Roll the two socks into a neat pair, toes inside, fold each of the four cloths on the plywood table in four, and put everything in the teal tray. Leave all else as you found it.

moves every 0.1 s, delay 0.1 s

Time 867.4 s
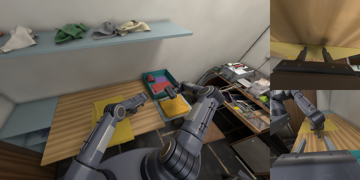C547 R546657376408528471470500596064e593595328 L475693358435573479530500405052e471613315

hold
hold
R499499499
hold
hold
L499501499500500499492
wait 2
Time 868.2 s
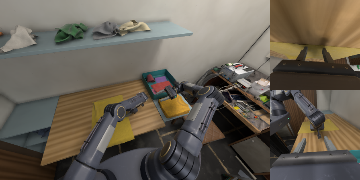C547 R545657376408528471470500596064e593595328 L475693358435573479530500405052e471614315

L499502498
hold
hold
L500502498500500500490
hold
hold
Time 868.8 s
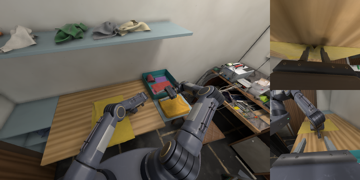C547 R546657376408528471470500596064e593595328 L475693358435573479530500405035e471614315

hold
L499501498500500499490
L499502498500500499490
hold
hold
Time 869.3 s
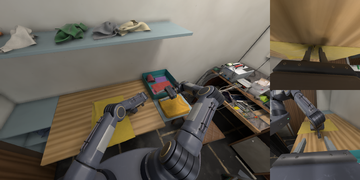C547 R546657376408528471470500596064e593595328 L475693359435573479530500405025e471614315

L499502498500500500491
hold
hold
hold
L499502498500500499491
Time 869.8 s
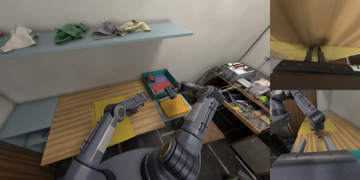C547 R546657376408528471470500596064e593595328 L475693359435573479530500405017e472614315

hold
hold
L500502497500500500500
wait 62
L499501497
hold
